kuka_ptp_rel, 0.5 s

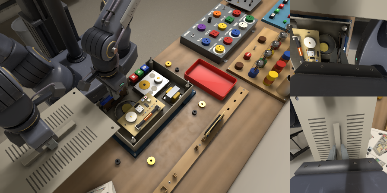R joints 5 -3 3 107 -21 76 -87, 346 -303 149, 0 0 -100, 100 -1 0, 15. L joints -22 39 38 105 -37 67 -11, 312 -66 62, 0 0 -100, -100 0 0, 9. Torso joints 405. Base. Camera 664 -270 639, -39 39 -84, 74 67 -3

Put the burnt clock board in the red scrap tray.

R: GRIP(0.0)
L: PTP_REL {A1 -0.07, A2 0.60, A3 -0.38, A4 0.28, A5 -0.46, A6 -0.70, A7 0.29}
L: GRIP(0.0)
